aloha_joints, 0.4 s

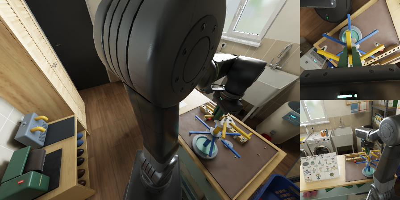R joints 40 2 99 0 79 -136, 255 -250 333, 0 0 -100, 99 11 0, 9. Torso joints 525. Base. Camera -88 11 712, 73 10 -68, 13 -99 0
[0.700, 0.039, 1.730, 0.000, 1.371, -2.377, 0.08, 0.525, 0.000, 0.000, 0.000]

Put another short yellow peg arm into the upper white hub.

[0.701, 0.053, 1.764, 0.001, 1.323, -2.379, 0.00, 0.525, 0.000, 0.000, 0.000]
